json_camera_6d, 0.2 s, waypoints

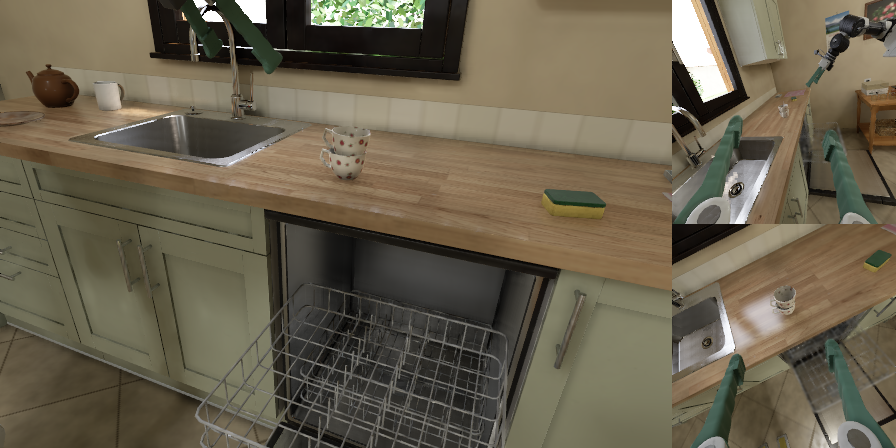R -146 -262 634, 35 43 83, 77 37 -52, 124. L -743 -429 826, 99 13 -4, -12 74 -66, 124. Camera 728, 3 -89 -45
{"right": {"position": [-0.146, -0.262, 0.634], "rotation": [0.533, -0.823, 0.197, 0.770, 0.375, -0.516], "gripper": 0.124}, "left": {"position": [-0.743, -0.429, 0.826], "rotation": [0.055, -0.661, -0.749, -0.120, 0.740, -0.662], "gripper": 0.124}}

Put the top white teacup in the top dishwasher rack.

{"right": {"position": [-0.138, -0.265, 0.651], "rotation": [0.556, -0.812, 0.177, 0.742, 0.389, -0.546], "gripper": 0.124}, "left": {"position": [-0.743, -0.429, 0.826], "rotation": [0.054, -0.661, -0.749, -0.120, 0.740, -0.662], "gripper": 0.124}}
